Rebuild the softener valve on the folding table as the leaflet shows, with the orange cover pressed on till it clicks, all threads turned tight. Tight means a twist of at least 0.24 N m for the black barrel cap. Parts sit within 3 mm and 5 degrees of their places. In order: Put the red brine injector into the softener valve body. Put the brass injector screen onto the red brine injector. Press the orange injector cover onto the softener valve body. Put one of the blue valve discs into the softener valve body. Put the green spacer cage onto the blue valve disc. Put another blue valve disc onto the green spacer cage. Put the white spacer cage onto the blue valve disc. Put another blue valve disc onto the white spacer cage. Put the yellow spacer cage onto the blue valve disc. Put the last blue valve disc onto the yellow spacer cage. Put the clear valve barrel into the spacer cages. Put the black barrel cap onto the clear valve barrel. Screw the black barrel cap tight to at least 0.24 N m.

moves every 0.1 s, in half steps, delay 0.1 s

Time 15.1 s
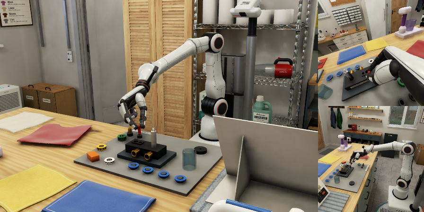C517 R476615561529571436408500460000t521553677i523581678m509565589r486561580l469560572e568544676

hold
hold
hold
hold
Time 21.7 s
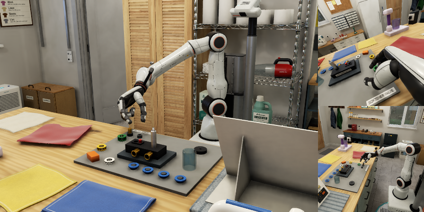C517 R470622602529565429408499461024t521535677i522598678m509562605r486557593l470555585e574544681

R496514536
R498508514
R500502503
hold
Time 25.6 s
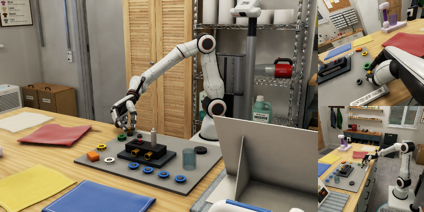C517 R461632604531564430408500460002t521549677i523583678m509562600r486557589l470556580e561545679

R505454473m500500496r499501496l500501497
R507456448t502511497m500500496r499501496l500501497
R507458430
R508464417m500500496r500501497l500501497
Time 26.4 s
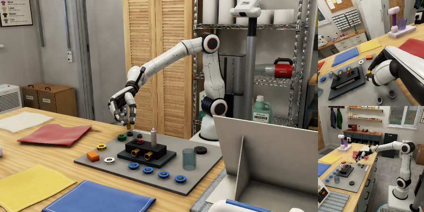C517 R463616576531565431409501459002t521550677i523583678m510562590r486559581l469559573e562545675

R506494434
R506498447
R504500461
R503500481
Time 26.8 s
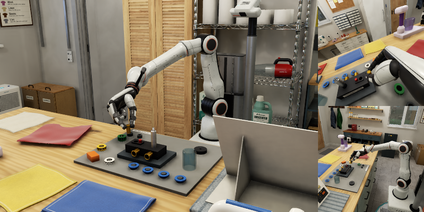C517 R464615562531565430409501460003t521550677i523583678m510564589r485561579l468560572e559546672

hold
hold
hold
hold
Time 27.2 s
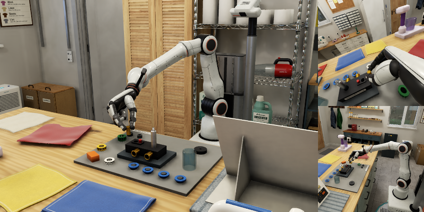C517 R464615560531564430408500460003t521550677i523583678m510564589r485561579l468560572e559546671

hold
hold
R512500489
R524502478
R532504472
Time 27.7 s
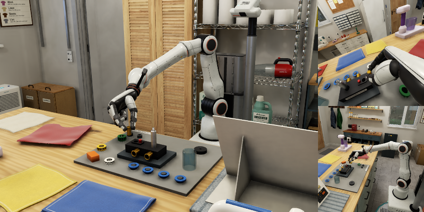C517 R467616558531564430408500460003t521550677i523583678m510564589r485561579l468560572e560546671

R534504469
R526506475
R516508485
R508508494
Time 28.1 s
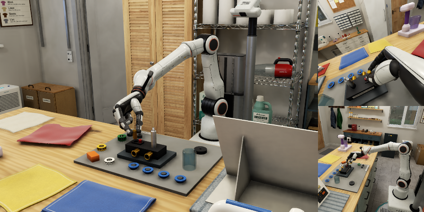C517 R472618552530565430408500460003t521550677i523583678m510564589r485561579l468560572e561545671

R504508498t503511497r500501500
R502506501
R500506503
R500508503
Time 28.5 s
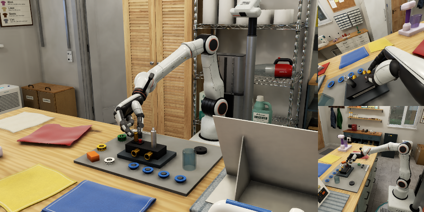C517 R473619552530564430408500460003t522550677i523583678m510564589r486561579l468560572e561545670

R502508501
R502506501
R502504501
hold
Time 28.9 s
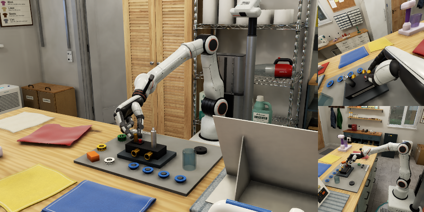C517 R472621552530564430408500460002t523550677i523583678m510564589r486561580l468560572e560546670

hold
hold
hold
R502504501
R502510501
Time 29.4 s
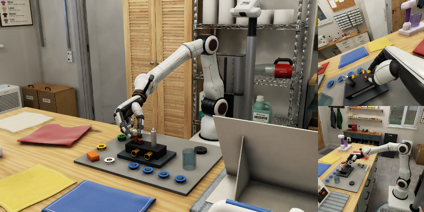C517 R472621552530564430408500460002t523550677i523583678m510564589r486561580l468560572e560546670

R502514501
R500512503
hold
hold
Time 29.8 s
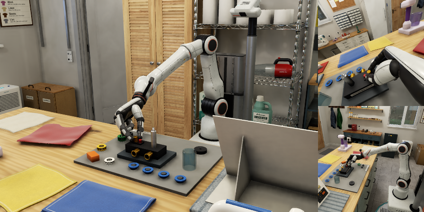C517 R472624552531564430408500460002t523550677i523583678m510564589r486561580l468560572e559546669

hold
Rt500505499i500495499
Rt500499500i500499500
Ri500501500
Rt500499500i500501500
Rt501499500i500502500
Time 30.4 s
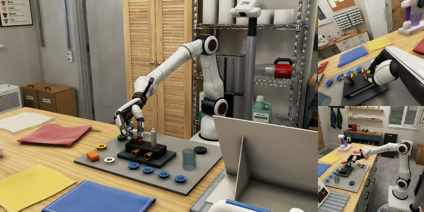C517 R472624552530564430408500460005t522548677i523584678m510564589r486561580l468560572e559546669

Rt501497500i500503500
Rt500491500i499509500m500498506r500497504l501498504
Rt499487500i499513500m500499506r500496505
Rt499488500i499511500m499499511r500498508l501497508
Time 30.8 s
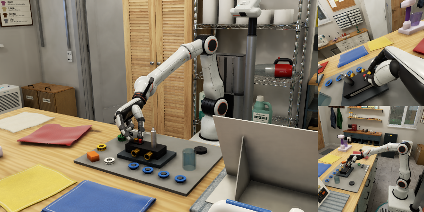C517 R472624552530564430408500460014t522542677i522591678m510563593r486559582l469558574e559546669

Rm499500506r500499505l500499505
Rm499501505r500500503l500499503
Rm500500503r500500503l501500502
Rm500500503r500500503l501500502
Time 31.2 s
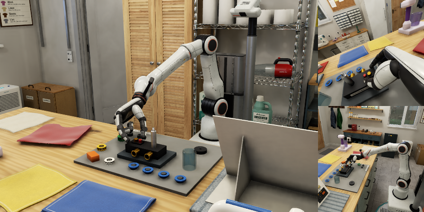C517 R472624552530564430408500460028t522533677i522600678m509563601r486557588l469556580e559546669

Rm500500503r500500503l501500502
Rm500500503r500500503l500500502
R502496501l501500502
R500488500r500500502
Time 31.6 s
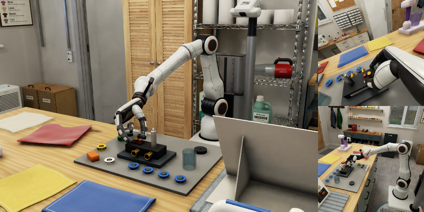C517 R472624552530564430408500460028t522532677i522600678m509562605r486557593l469556584e559546669

R499474502m500500501
R483468499502498501500
R456468496504494501500l500499501
R428478492506490502500
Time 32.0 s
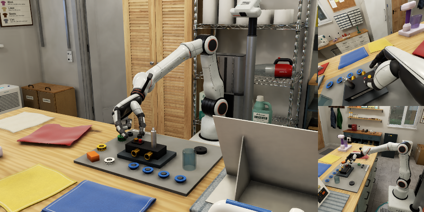C517 R468618551531566431409500458028t522532677i522600678m509562605r486557594l470556584e557546668

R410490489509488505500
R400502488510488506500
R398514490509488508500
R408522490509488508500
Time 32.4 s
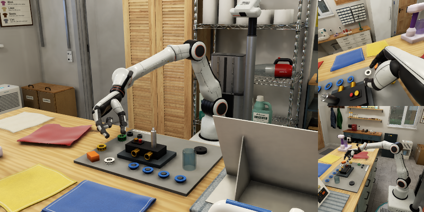C517 R447619550536572441414501449028t522532677i522600678m509562605r486557594l470555585e538555659

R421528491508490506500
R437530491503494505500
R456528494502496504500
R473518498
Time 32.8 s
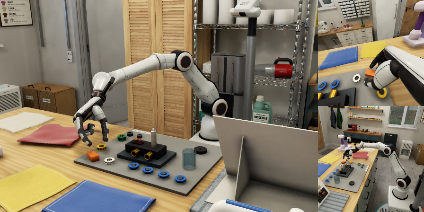C517 R432626548537576448418501443028t522532677i522600678m509562605r486557594l470555585e524566653

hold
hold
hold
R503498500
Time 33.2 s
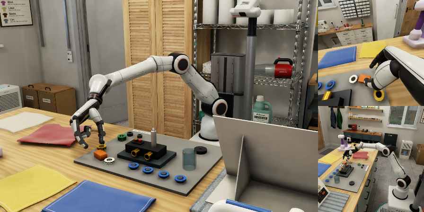C517 R431627548537576447417501444028t522532677i522600678m509562605r486557594l470555585e523566653

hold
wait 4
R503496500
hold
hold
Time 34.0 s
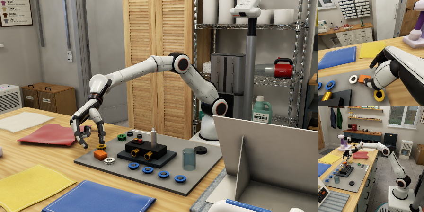C517 R431627548537576447417500444028t522532677i522600678m509562605r486557594l470555585e523566653

hold
R518504494499494502500
R532512488499488502500
R531528485500486500500
R522540490500486500500
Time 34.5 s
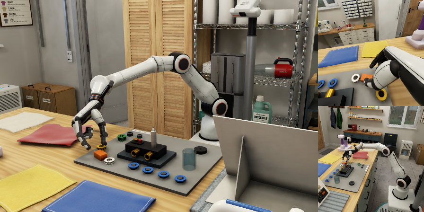C517 R435629546539577449421500439028t522532677i522600678m509562605r486557594l470555585e523567652

R511538496500492500500
R504526501
R500512503
hold
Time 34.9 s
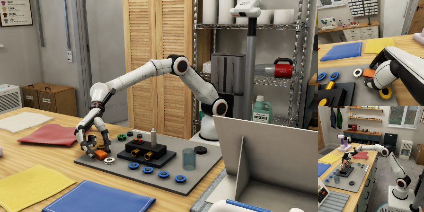C517 R437637545542577451424500435028t522532677i522600678m509562605r486557594l470555585e521569651

R502498501
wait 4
Rt500506500i500494500
hold
Rt500506500i500493500
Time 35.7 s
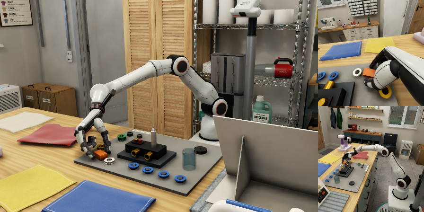C517 R437637545542577451424500435023t522535677i522597679m509562605r486557594l470555585e521569651

Rt500505500i500493500
Rt500505500i500493500
Rt500501499i500497499
Rt500510497i501489496m500500498r500500498l500501498
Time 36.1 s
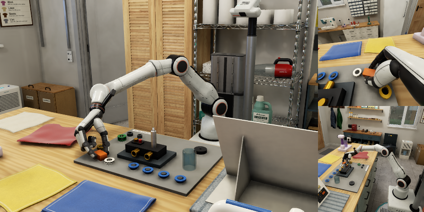C517 R437637545542577451424500435016t522540677i522591679m509562605r486557594l470555585e521569651

Rt501521494i503479493m500499495r500500496l501500496
Rt502529491i504474491r500500496l501501496
Rm500500495r500500496l501501496
R503490503t503528491m500500495r500500496l501501496
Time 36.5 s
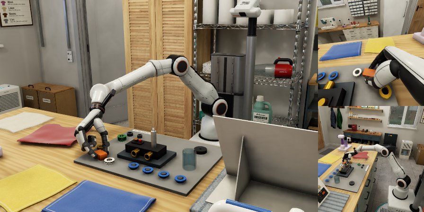C517 R437637545542577451424500435013t521541676i522589678m509561601r486557590l470556581e521569651

R504476501500498500500r500501496
R514458502500492500500m500500496r500501496l500501497
R530444502500486500500m500500496r500501496l500501497
R549438505500480500500
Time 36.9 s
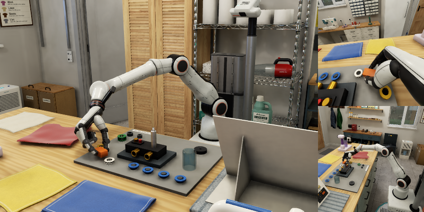C517 R439631545544577453426500432013t521541676i522589678m509562595r486558585l470557576e523567651

R567436505500474500500m500500496r500501496l500501497
R577440505500470500500
R577452505500472500500m500501497r499502498l500501498
R567470505501480498500
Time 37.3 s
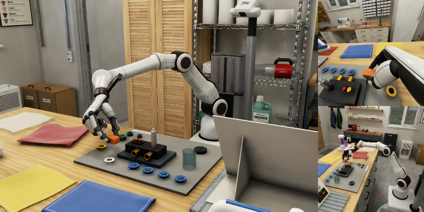C517 R452620546550577460438499421013t521541676i522589678m510562591r486559581l469558573e526564652

R554486504501486498500m500502499r499502499
R537494506
R516498503498496499500
hold
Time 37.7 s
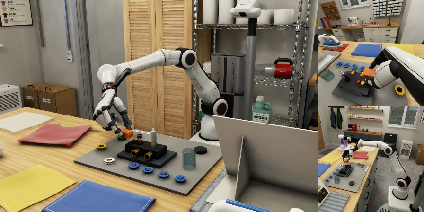C517 R464615547554577466447500415014t521541676i522590678m510564589r485561580l469559572e531560654

R502500501501498498500
hold
hold
R502498501
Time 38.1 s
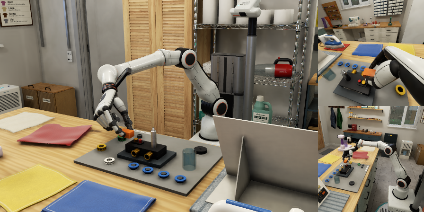C517 R464616547555577467447500415014t521541676i522590678m510564589r485561580l469559572e531560653

hold
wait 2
R517500504499500502500
R535500509497500503500
R546500513496502507500
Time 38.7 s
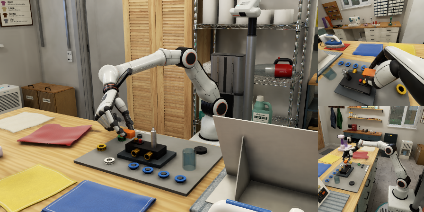C517 R467616548554577466448499415014t521541676i522590678m510564589r485561580l469559572e534558655

R550504516494502510500
R541510511495500509500
R525516508498500506500
R513518506498500506500
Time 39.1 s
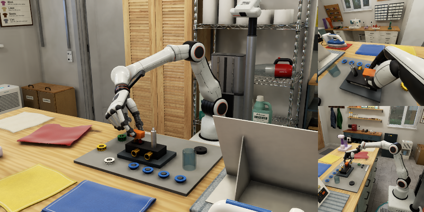C517 R475619550548579463447492416014t521541676i522590678m510564589r485561580l469559572e543552660

R506514505498500506500
R503512503499500504500
R502510501
R502506501
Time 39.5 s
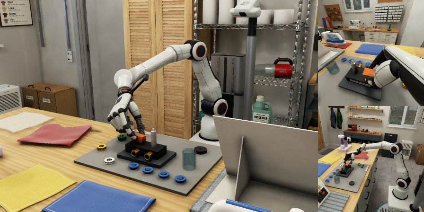C517 R476622550546580462447490416014t521541676i522590678m510564589r485561580l469559572e544552660

R502504501
R497502500
R493500499
R490500499501500496500
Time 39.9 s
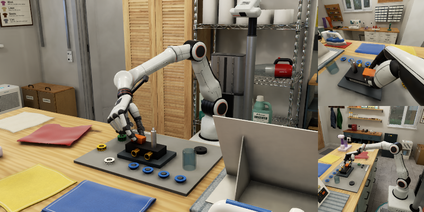C517 R475623550546580462447490416014t522541676i522590678m510564589r485561580l469559572e543552660

R493500499504500493500
R493500499505500491500
R494500498505500488500
R496502499506500490500
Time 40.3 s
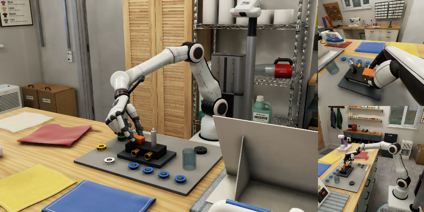C517 R474623550552578465447497415014t522541676i522589678m510564589r485561580l469559572e539555657

R500504500504500493500
R503510503
R503516503
R503522503
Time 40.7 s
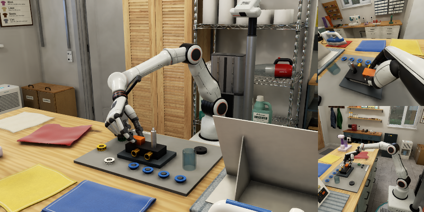C517 R474624550555576465447500415014t523541676i522589678m510564589r485561580l469559572e538555657

R503528503
R503530503
R503530500
R503530500
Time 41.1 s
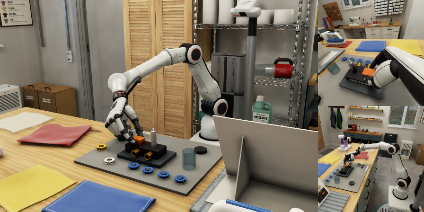C517 R474625550555576465447499415014t524541676i522589678m510564589r485561580l469559572e538556657

hold
hold
R504518501504502501500
R504506501
R503496500
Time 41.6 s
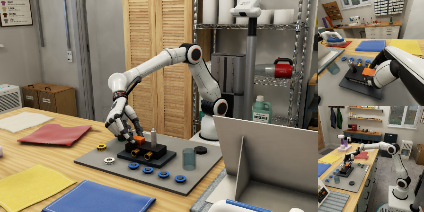C517 R474625550554576465447500415014t523542676i522590678m510564589r485561580l469559572e538555657

R503490500
hold
R502490501
hold
R502492501
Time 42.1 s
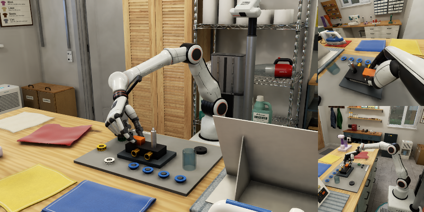C517 R474624550554577466446500416015t522541676i521590678m510564589r485561580l469559572e539555657

Rt502520495i503480494
R502496501t501507498i501493498
R502498501t500499500i500501500
R502502501t500499500i500501500
Rt500499500i500501500
Rt501498500i500502500
Rt500495500i500506500m500499502r500499502l500499502
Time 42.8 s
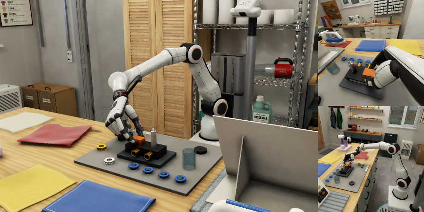C517 R474624550554577466446500416019t522538676i521592678m510564589r485561580l469559572e539555657

R502500501t500490500i500510500m499501505r500498506
R502492501t500493500m499500507r500499505l501498507
R503474503m500500508r500498509l501499505
R503456503m500499506
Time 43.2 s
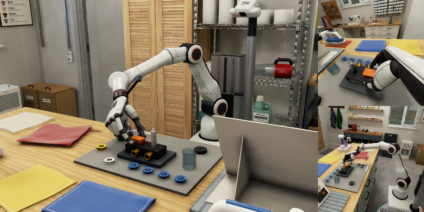C517 R474622550554577466446500416032t522530676i521602678m509564597r486558587l469557579e539555657

R505442497500506503500r500499506l501498504
R513432485502512504500m500500503l501498504
R529428467503518505500m500500503r500500502l501499504
R541432448505522507500m500500503
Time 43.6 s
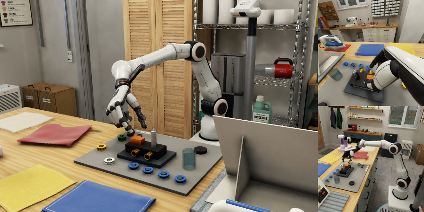C517 R477608545549578462439500421032t522530676i521603678m509563602r486557593l470555583e546551659

R551448433508526509500m500500503
R559466424508530509500l500500501
R560486423508530509500m500499502
R555502426508530509500
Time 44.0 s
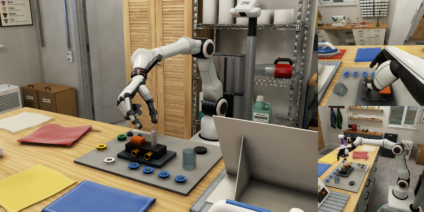C517 R486601531538583459426501433032t522530676i522603678m509563604r486557594l470555584e553549659

R554518428508530506500
R552530429508530506500
R547546435508528506500
R545562441508528506500
